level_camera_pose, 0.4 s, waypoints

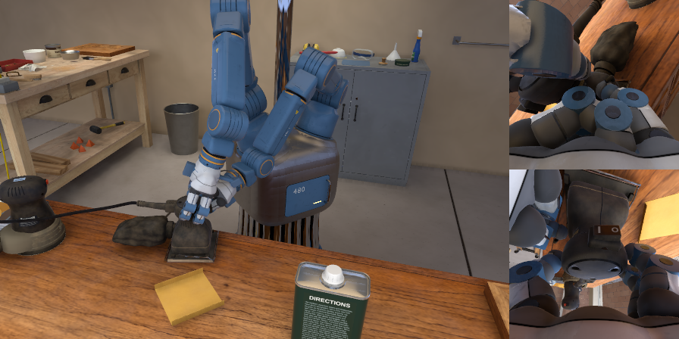R -142 485 779, -40 91 -8, 18 -1 -98, 69, tips 0 -47 115, 15 44 117, -17 44 117. L -141 531 826, -72 34 -61, -43 47 77, 0, tips 0 14 117, 15 11 51, -15 12 50. Camera 613, 1 45 89, 100 -1 0
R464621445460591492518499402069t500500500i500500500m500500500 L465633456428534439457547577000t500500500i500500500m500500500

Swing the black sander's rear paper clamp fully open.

R465623446460591493516500401054t500521496i500481496m503481496 L465633459428534439457547577002t500506502i499483482m500482481
